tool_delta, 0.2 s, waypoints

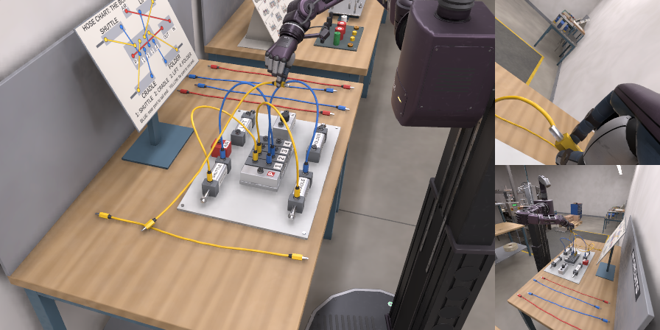R 80 648 1119, -15 96 -25, -46 -29 -84, 1, tips 15 28 104, 14 47 106, 5 38 52, -8 37 47, -19 35 43. Base. Camera 1839, 0 64 77, 100 1 0

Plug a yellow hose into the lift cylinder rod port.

R454451487509484494499t502530486i506470483m500500501r500500500l500500500 B500500500
